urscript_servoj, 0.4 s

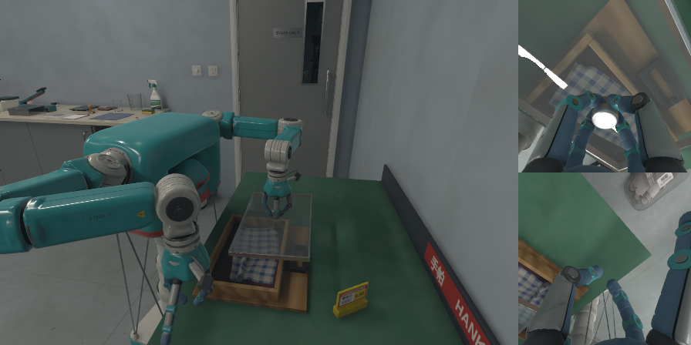R joints 61 95 -50 120 101 -89 -149, 372 -403 170, 1 0 -100, -98 -19 -1, 12, tips 0 -13 123, 96 0 109, 0 13 123, -94 0 110. L joints 86 31 -69 102 -92 93 102, 403 42 116, 0 1 -100, 97 25 0, 15, tips 0 12 122, 11 0 122, 0 -16 123, -17 0 123. Torso joints 393. Base. Camera 641 -737 604, -33 86 -39, 93 36 0
servoj([1.0678, 1.6569, -0.8739, 2.0982, 1.7714, -1.5606, -2.5954]) # right
rq_move(230) # right
set_thumb([0.000, -0.013, 0.123]) # right
set_index([0.096, 0.000, 0.109]) # right
set_middle([0.000, 0.013, 0.123]) # right
set_ring([-0.094, 0.000, 0.110]) # right
servoj([1.5038, 0.5384, -1.2118, 1.7737, -1.5978, 1.6307, 1.7741]) # left
rq_move(225) # left
set_thumb([0.000, 0.012, 0.122]) # left
set_index([0.011, 0.000, 0.122]) # left
set_middle([0.000, -0.016, 0.123]) # left
set_ring([-0.017, 0.000, 0.123]) # left
set_torso([0.393])
set_base([0.000, 0.000, 0.0000])

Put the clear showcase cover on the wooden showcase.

servoj([1.0680, 1.6566, -0.8739, 2.0989, 1.7712, -1.5606, -2.5944]) # right
set_thumb([0.000, -0.012, 0.123]) # right
set_index([0.097, 0.000, 0.108]) # right
set_ring([-0.096, 0.000, 0.108]) # right
servoj([1.5715, 0.3194, -1.2264, 1.6977, -1.6017, 1.6282, 1.9268]) # left
rq_move(255) # left
set_thumb([-0.001, -0.010, 0.107]) # left
set_index([-0.022, -0.002, 0.095]) # left
set_middle([-0.002, 0.022, 0.093]) # left
set_ring([0.020, -0.002, 0.093]) # left
set_base([0.000, 0.000, 0.0001])
